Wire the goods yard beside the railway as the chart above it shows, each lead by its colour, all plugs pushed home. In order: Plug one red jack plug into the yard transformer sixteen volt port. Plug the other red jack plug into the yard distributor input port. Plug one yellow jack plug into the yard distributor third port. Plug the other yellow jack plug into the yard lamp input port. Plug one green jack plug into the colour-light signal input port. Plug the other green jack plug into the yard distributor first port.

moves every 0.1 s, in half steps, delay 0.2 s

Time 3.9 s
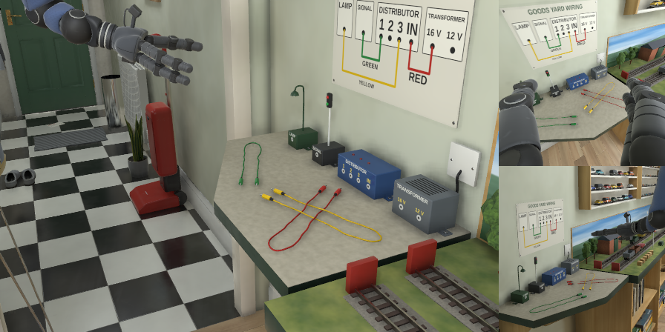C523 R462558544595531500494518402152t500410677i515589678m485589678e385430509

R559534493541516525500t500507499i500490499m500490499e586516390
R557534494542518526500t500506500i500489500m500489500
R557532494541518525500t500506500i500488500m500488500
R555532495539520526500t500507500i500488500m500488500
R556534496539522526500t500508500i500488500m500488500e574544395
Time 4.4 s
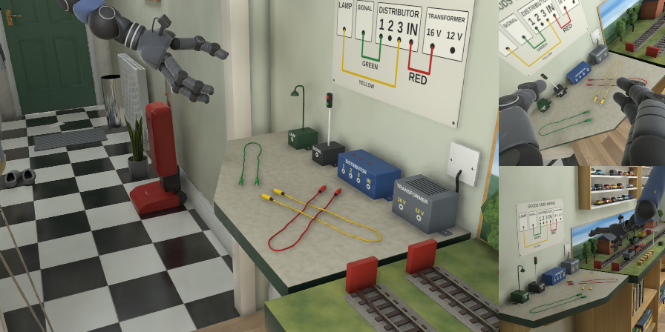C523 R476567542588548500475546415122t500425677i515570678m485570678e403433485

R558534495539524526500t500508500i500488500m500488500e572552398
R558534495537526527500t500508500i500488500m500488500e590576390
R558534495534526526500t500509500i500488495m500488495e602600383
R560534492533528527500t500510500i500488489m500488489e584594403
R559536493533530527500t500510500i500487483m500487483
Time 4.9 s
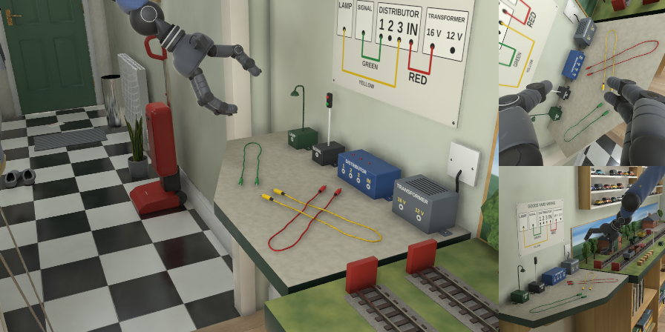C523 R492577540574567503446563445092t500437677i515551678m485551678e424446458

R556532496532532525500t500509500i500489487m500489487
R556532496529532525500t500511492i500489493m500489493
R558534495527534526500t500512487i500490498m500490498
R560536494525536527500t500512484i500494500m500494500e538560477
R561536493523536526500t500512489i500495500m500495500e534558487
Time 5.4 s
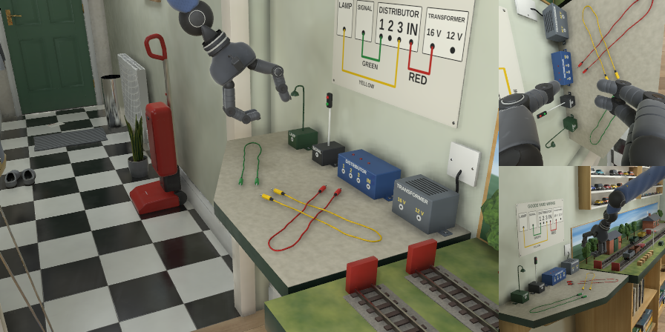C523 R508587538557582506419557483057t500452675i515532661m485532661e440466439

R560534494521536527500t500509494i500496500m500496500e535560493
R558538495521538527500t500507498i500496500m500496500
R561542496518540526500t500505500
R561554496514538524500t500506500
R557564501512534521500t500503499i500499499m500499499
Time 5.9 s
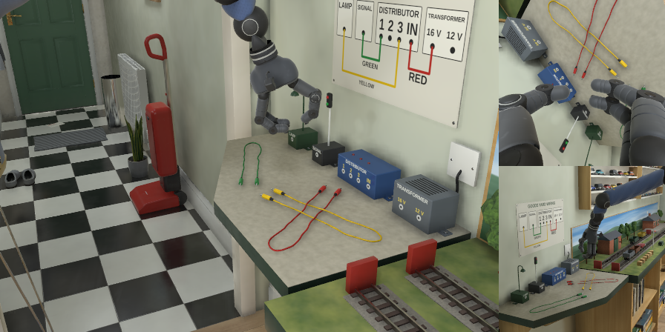C523 R523597536538592508409536520032t500469658i515523660m485523660e449481436

R543570505508522514500t500504499i500497499m500497499e533566527
R527570507504510507500t500500501i500499500m500499500e526554528
R516558507t500502500i500499500m500499500
R508544505t500501501i500502501m500502501
R502522503t500502500
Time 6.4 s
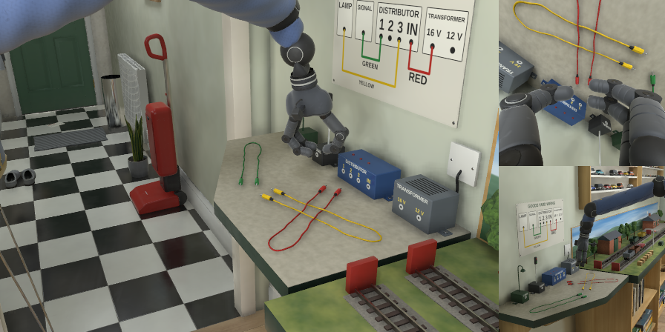C523 R539616536521597510414514550022t500475658i515520660m485520660e458498443

hold
R497498502
hold
R498498501500502500500
R498496501
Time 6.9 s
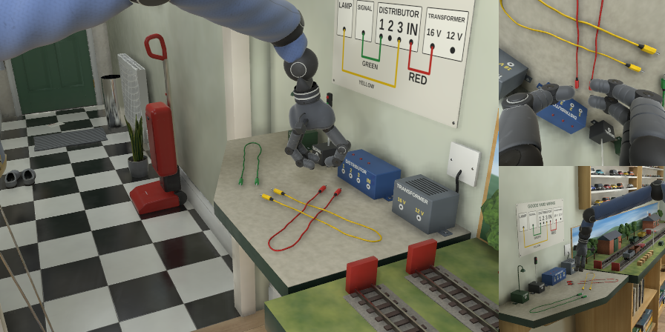C523 R540623536522597510414514550022t500477659i515522660m485522660e460502444

hold
hold
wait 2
R495494503
hold
hold
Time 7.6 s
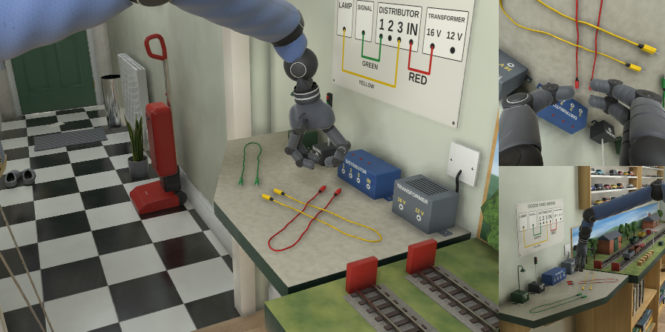C523 R540623536522597510415514550022t500477659i515522660m485522660e460502444

hold
R505504504498500504500
R514512508497498511500
R524526513495498519500
R532534514493498523500
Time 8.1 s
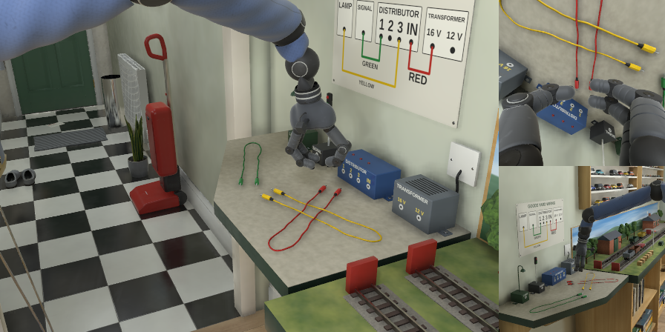C523 R541623537519598509414512550022t500477659i515522660m485522660e460503445

R536540518492498526500e523572615
R534542517492498526500e519588624
R520548514494500518500e512576605
R508546509496500509500
R499538503
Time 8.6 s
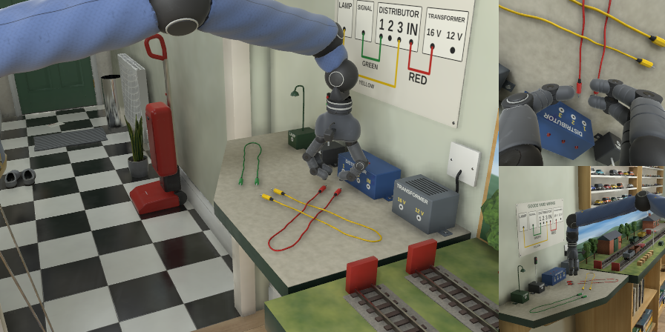C523 R549635540496600505412494548022t500477659i515522660m485522660e465517469

R496532500
R497524502
R497518502
R497508502
R497500502
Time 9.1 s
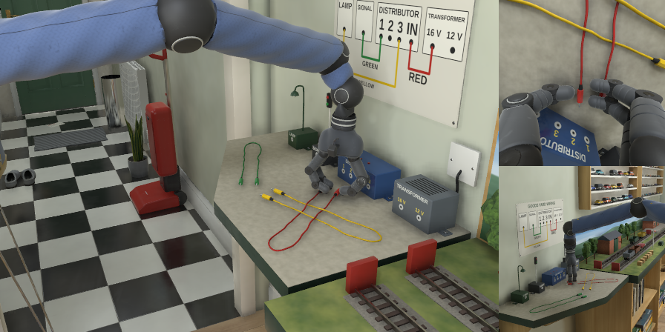C523 R550645541493600504413492548022t500477659i515522660m485522660e466525477

hold
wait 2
Rt500504500i500495500m500495500
Rt500505500
Ri500494500m500494500
Rt500503500i500494500m500494500
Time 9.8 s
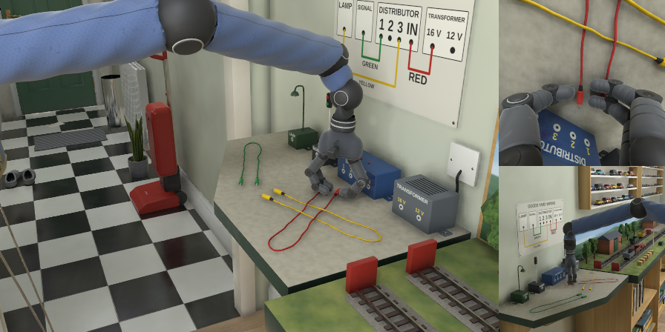C523 R550645541494600504413493548020t500478659i515521661m485521661e467526477

Rt500503500i500494500m500494500
Rt500503500i500494500m500494500
Rt500504500i500494500m500494500
Rt500504500i500495500m500495500
Rt500502498i500498498m500497498
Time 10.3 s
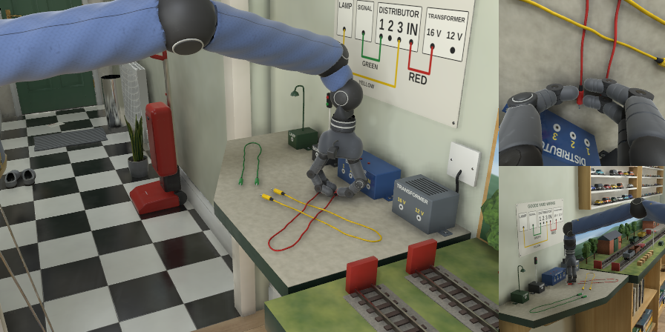C523 R550645541494600504413493548005t500484659i515512661m485512661e467526477

Rt500506495i500496496m500493495
Rt500511492i500493494m500489492
Rt500512492m500488492
Rt500513493i500494498m500486492
Rm500484491
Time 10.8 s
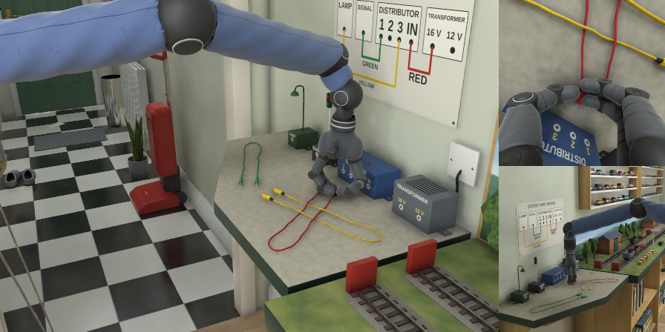C523 R550645541494600504413493548001t500485658i515505657m485512661e467526477

hold
Rt500510495i500497499m500481489
hold
hold
Rt500506497i500498499m500488493
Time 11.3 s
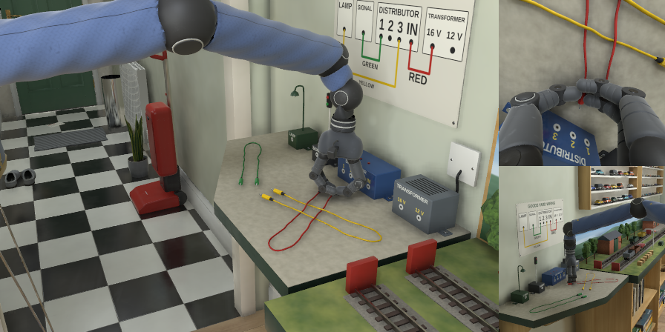C523 R550645541494600504413493548000t500488657i515501656m485514663e467526476

Rt500501500i500499500m500498499
Rt500499500i500501500m500501500
Rt500497500i500503500m500503500
Rt500496500i500504500m500505500
Rt500494500i500510501m500507499
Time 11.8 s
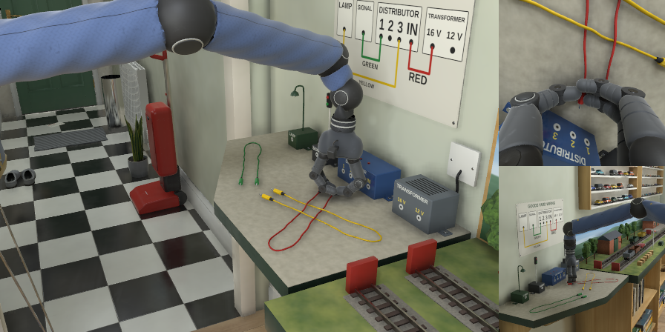C523 R550645541494600504413493548000t500488658i515501656m485514663e467526476

Rt500491501i500516503m500508498
Rt500494501i500515503m500505498
Rm500502498
Rt500499500i500505501
Rt500499500i500503501m500499499
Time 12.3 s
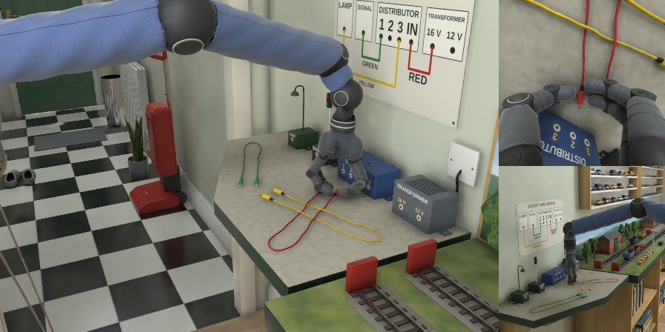C523 R550645541494600504413493548016t500479658i515513658m485521662e467526477

hold
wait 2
R497486499
R497474499
R498462501
R498460501
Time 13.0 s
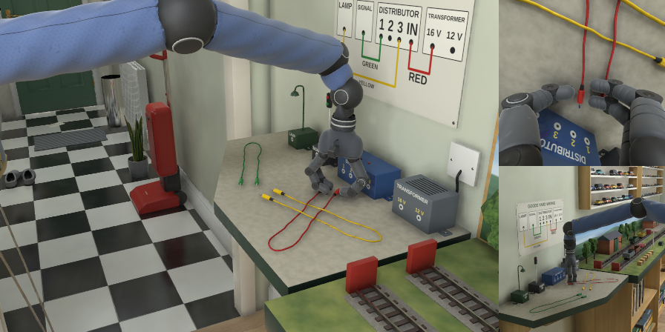C523 R550644541494600504413493548022t500477659i515521660m485522660e467526476

R498462501
R499468498
R497480499
hold
hold
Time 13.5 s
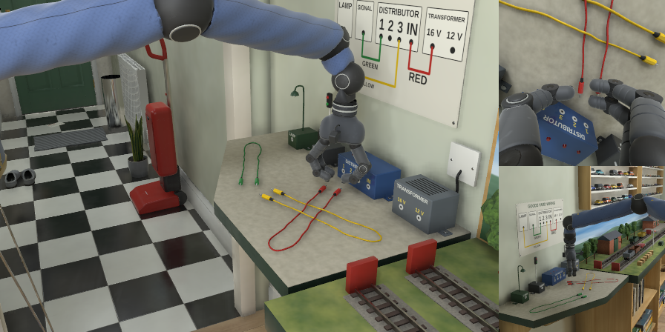C523 R551635541494600504413493548022t500477659i515521660m485522660e466521476

hold
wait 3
R498506501502502503500
R500514500505504509500
R500526500508504514500
R499532498508506516500
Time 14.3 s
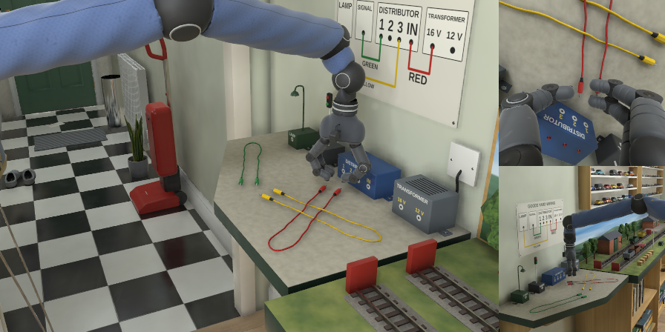C523 R550635541493600504413492549022t500477659i515521660m485522660e466521477

R496534500504504511500
R493526504503502505500
R491520501
R491514501
R494508501
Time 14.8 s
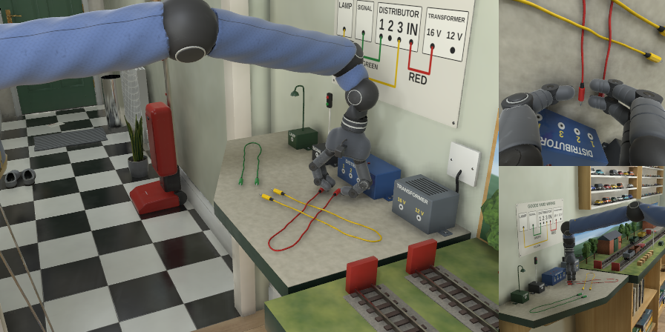C523 R550644541482598510416479551022t500477659i515521660m485522660e467531482

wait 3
Rt500499501
hold
hold
Rt500504501i500495500m500495500
hold
Rt500504500i500495500m500495500
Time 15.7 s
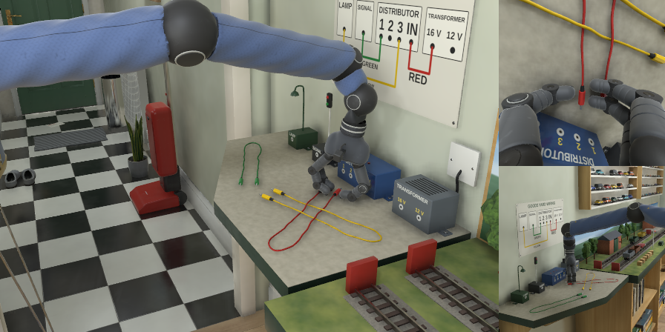C523 R550646541483598510416480551021t500478658i515521660m485522660e467533482

Rt500503500i500495500m500495500
Rt500503500i500495500m500495500
Rt500503500i500495500m500495500
Rt500504500i500495500m500495500
Rt500504500i500495500m500501500
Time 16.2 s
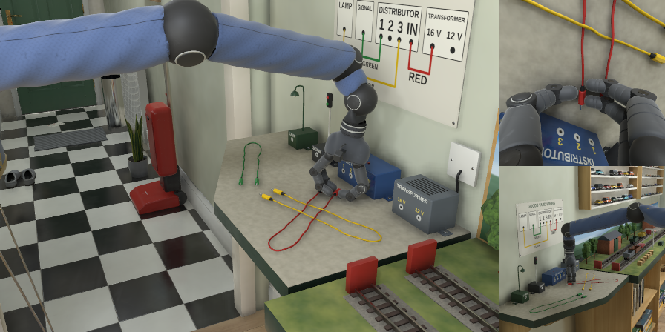C523 R550646541483598510416480551009t500483658i515514660m485514660e467533482

Rt500499500i500495500
Rt500502498i500499498m500497498
Rt500503498i500498498m500494498
Ri500498498
Rt500504498
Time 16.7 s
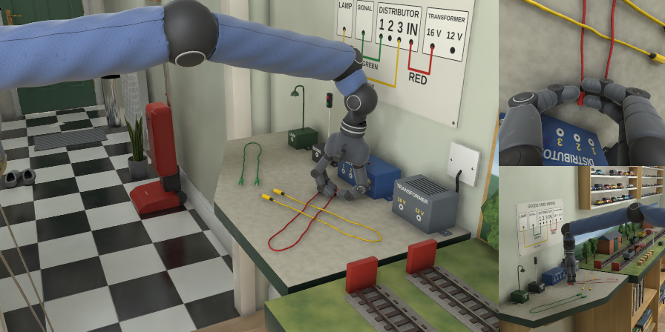C523 R550646541482598511416479551003t500485658i515509660m485513660e467533482

Rt500505498i500497498m500495498
Rm500494498
Rt500506497i500496498
hold
R493500500t500507496i500495497m500493497
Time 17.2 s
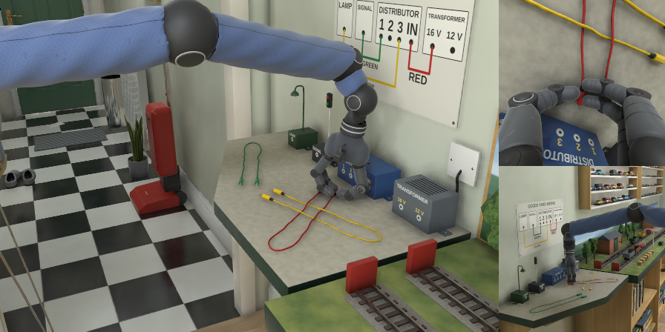C523 R550646541482598511416479551002t500486658i515509660m485512660e467533482

hold
hold
Rt500508496i500494497m500492497
hold
R496496500t500509495i500493496m500491496
R499486498
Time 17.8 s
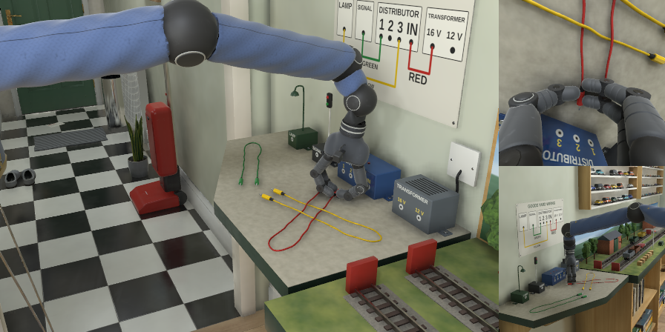C523 R550646541482598511416479551002t500486658i515509660m485511660e467533481

R501472495501502497500t500511494i500492495m500490495
R502462487500506488500
R501456478500508477500
R502456473501512467500t500512493i500491495m500488494
R502460473501514460500
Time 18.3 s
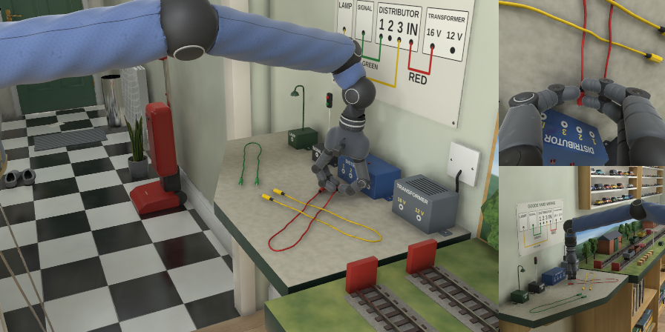C523 R551641539489599511417485553001t500486659i515508660m485511660e467529476

R503464470504516456500
R505464466505518455500t500514492i500490494m500487493e484476384
R512468451509524460500e483486394
R519474435511530468500e484498407
R525490422510534489500
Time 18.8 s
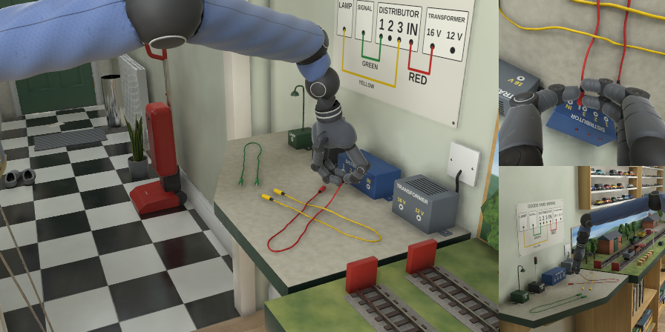C523 R554631530528595511426515565001t500486659i515508660m485511661e464518442

R530506421507534512500
R530520430501530529500
R527528444498524539500
R525528459493520539500
R526530470494516536500e526536632
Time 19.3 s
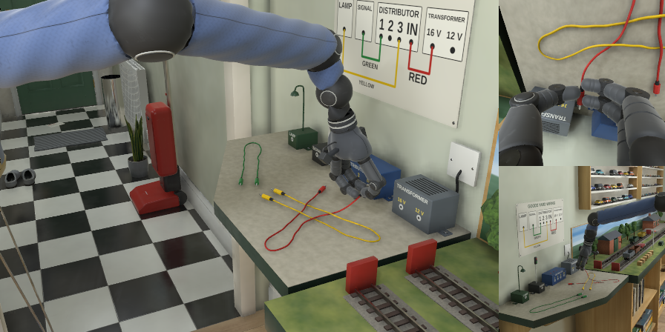C523 R562632510526596507448508585001t500486659i515508660m485511661e462520429

R527520491496510524500e519532624
R526510505496504509500
R514504508
R503500505
hold
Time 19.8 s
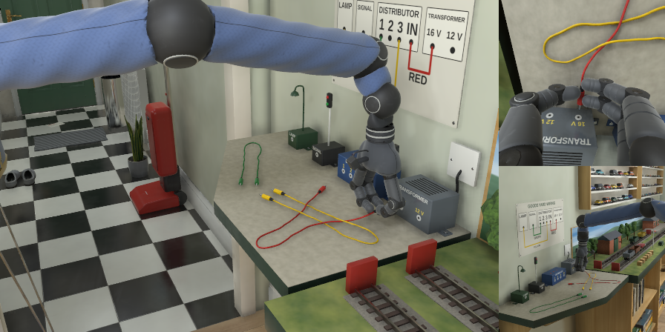C523 R569639505504600503456499590001t500486659i515508660m485511661e467527453

R497498502499500498500
hold
hold
hold
hold
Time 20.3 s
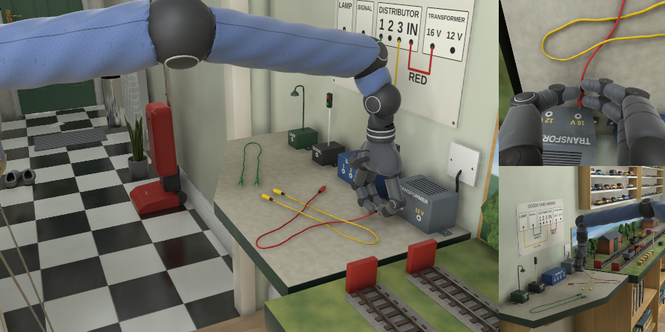C523 R569640505505600502456500590001t500486659i515508660m485511661e468528455

R504498502
R511502507498500501500
R512504509
R512502509
R510496505500500500500
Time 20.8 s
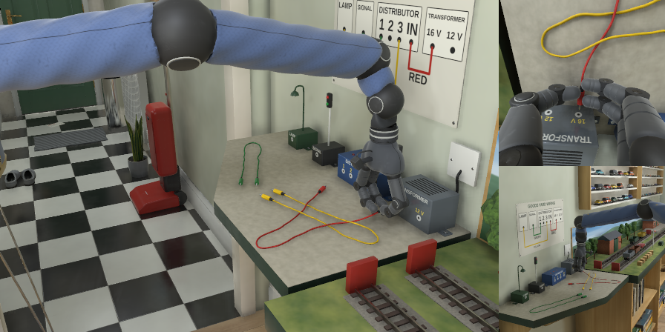C523 R571641506504600502456500590001t500486659i515508660m485511661e468530459

R506496506
R505496504
R505498504
R503498505
R501498506
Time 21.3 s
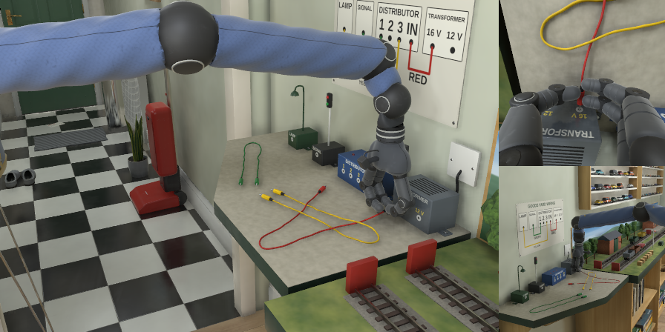C523 R574641507503600502456500590001t500486659i515508660m485511661e468533467

hold
R498496501
hold
hold
R500496504
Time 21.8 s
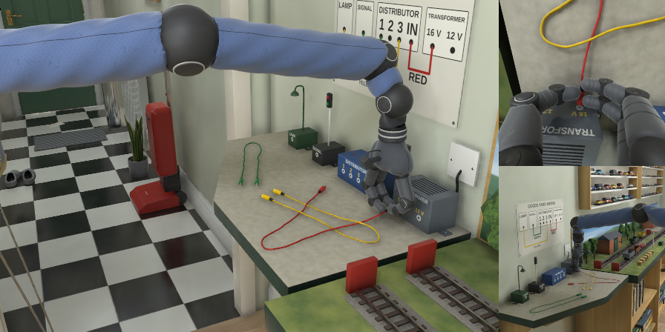C523 R576641508503600502456500590001t500486659i515508660m485512661e468534470

R503496505
R503496505
R506494506
R509496507
R512496509
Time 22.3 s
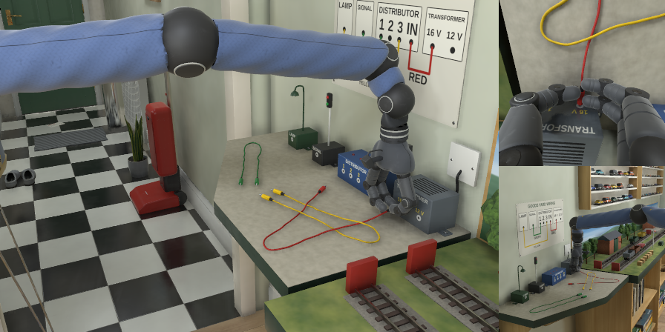C523 R577641508503600502456500590001t500486659i515508660m485512661e468536473

R510496508
R511494510
hold
R510496508
R506496506
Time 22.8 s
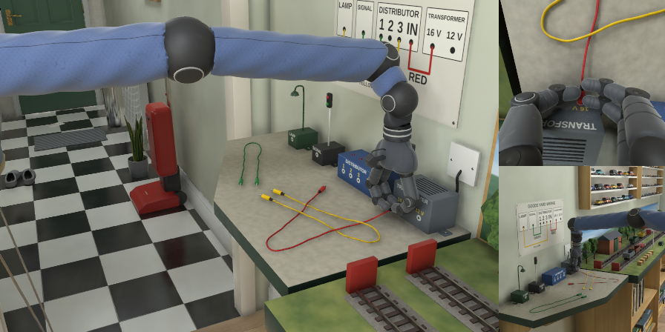C523 R579641509503600502456500590002t500486660i515509661m485512661e467541482

hold
hold
R499498503t500512492i500490494m500488493
R494498501t500503496i500499497m500496496
R491496501t500494500i500509499m500506498
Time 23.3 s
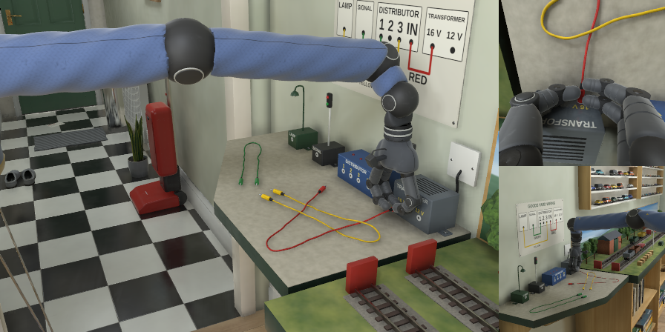C523 R579641509503600502456500590002t500486660i515509661m485512661e467542484

R491496501t500491499i500510499m500510499
R491494501t500490500i500512501m500512500
Rt500494500i500507501m500512502
Rt500498500i500503501m500510502
Rm500507501
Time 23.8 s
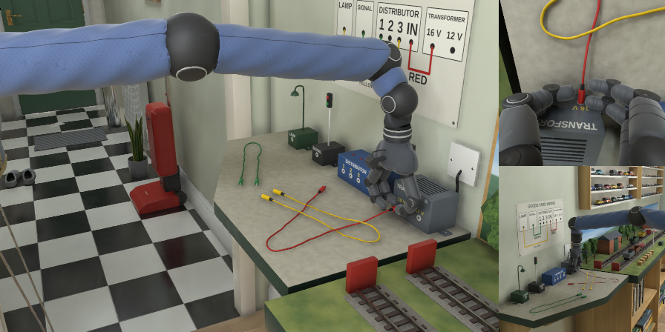C523 R579641509504600502456500590020t500477658i515520660m485518659e468538477

Rt500501500m500505501
R491498501m500503501
Rm500501501
Rm500500501
Rm500499500
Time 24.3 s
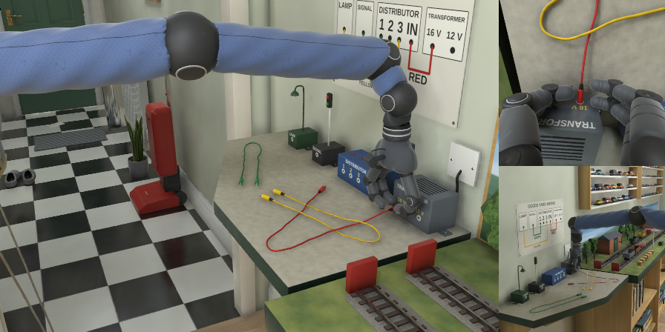C523 R578641509504600502456500590024t500477658i515522660m485525660e468538477

Rm500498500
R490498499m500498500
R489498497m500497500
hold
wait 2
R486482497
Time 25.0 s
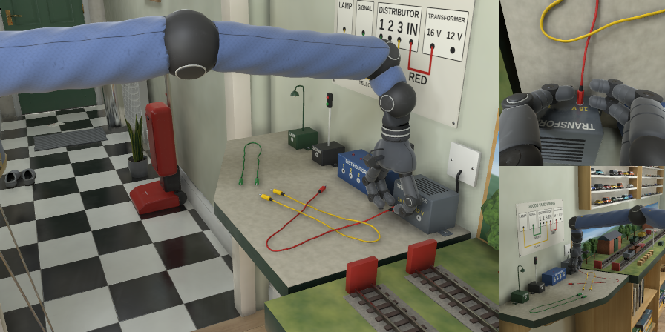C523 R578641509504600502456500590023t500477658i515522660m485522660e468537476

R478468495
R470464497500498493500e503476431
R467468508503494486500
R469468511504492484500
R466468525505488478500e493484404
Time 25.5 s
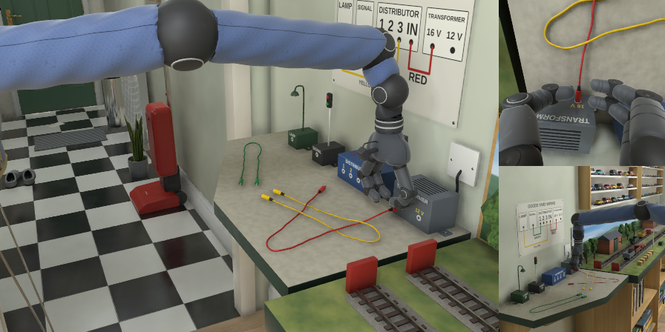C523 R574635509508600502455502589022t500477658i515522660m485522660e468531465

R459472536504486472500e489502392
R455470541506482468500e488512395
R441470554505476469500e487508417
R430474566501472471500e489494446
R424486579495470484500
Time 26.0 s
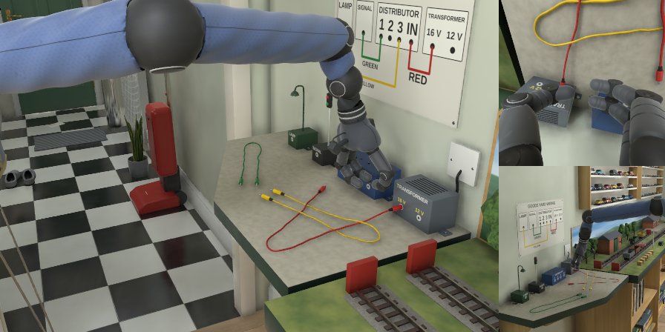C523 R565627517531595507445512583022t500477658i515522660m485522660e465526435

R423500581489468497500
R428516578478470511500e511478584
R437524570472476519500e513476623
R448528561469480526500e512490644
R457532549470484527500e507502643
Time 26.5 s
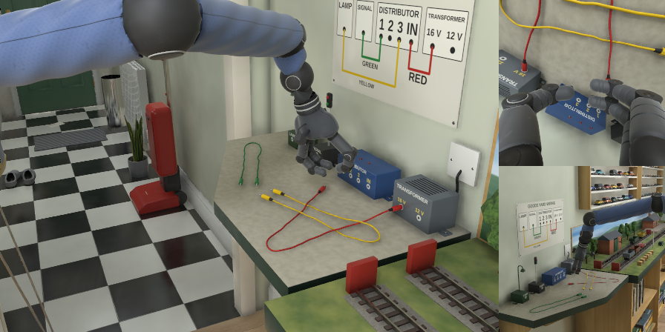C523 R546628537534594506425523562022t500477658i515522660m485522660e464521437

R470528532477490521500e501500618
R483522518486496511500e497494584
R491510505493498504500e497498546
hold
hold
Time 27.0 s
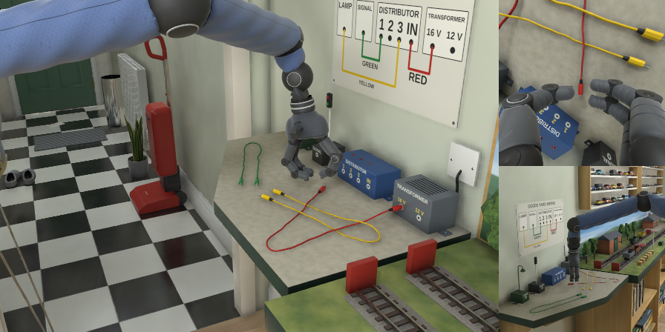C523 R538636546518598490415520549022t500477658i515522660m485522660e465517467

hold
hold
hold
hold
R498496501
